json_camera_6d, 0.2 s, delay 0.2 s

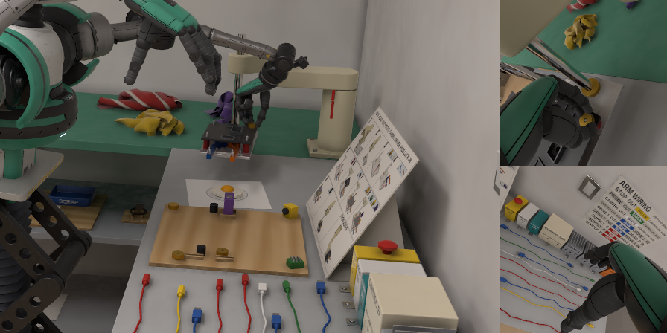R -113 -123 1195, -7 95 31, 99 9 -4, 96, tips 15 -12 123, 21 106 124, 4 106 125, -13 107 122, -28 104 102. L 8 -124 2270, -7 95 31, 74 26 -62, 15, tips 18 -31 124, 23 -59 124, 6 -63 125, -10 -40 61, -21 -40 56. Base. Camera 713, 8 -95 -31
{"right": {"position": [-0.113, -0.123, 1.195], "rotation": [0.067, -0.303, 0.951, 0.995, 0.092, -0.041], "gripper": 0.096, "thumb": [0.015, -0.012, 0.123], "index": [0.021, 0.106, 0.124], "middle": [0.004, 0.106, 0.125], "ring": [-0.013, 0.107, 0.122], "little": [-0.028, 0.104, 0.102]}, "left": {"position": [0.008, -0.124, 2.270], "rotation": [0.664, -0.184, 0.724, 0.744, 0.257, -0.617], "gripper": 0.015, "thumb": [0.018, -0.031, 0.124], "index": [0.023, -0.059, 0.124], "middle": [0.006, -0.063, 0.125], "ring": [-0.010, -0.040, 0.061], "little": [-0.021, -0.040, 0.056]}, "base": [0.000, 0.000, 0.000]}

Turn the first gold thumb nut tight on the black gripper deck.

{"right": {"position": [-0.114, -0.124, 1.195], "rotation": [0.067, -0.302, 0.951, 0.995, 0.091, -0.042], "gripper": 0.096, "thumb": [0.015, -0.012, 0.123], "index": [0.021, 0.106, 0.124], "middle": [0.004, 0.106, 0.125], "ring": [-0.013, 0.107, 0.122], "little": [-0.028, 0.104, 0.102]}, "left": {"position": [0.007, -0.124, 2.270], "rotation": [0.995, 0.046, 0.093, 0.074, 0.310, -0.948], "gripper": 0.000, "thumb": [0.015, -0.044, 0.120], "index": [0.023, -0.055, 0.123], "middle": [0.006, -0.056, 0.123], "ring": [-0.010, -0.040, 0.058], "little": [-0.021, -0.041, 0.052]}, "base": [0.000, 0.000, 0.000]}
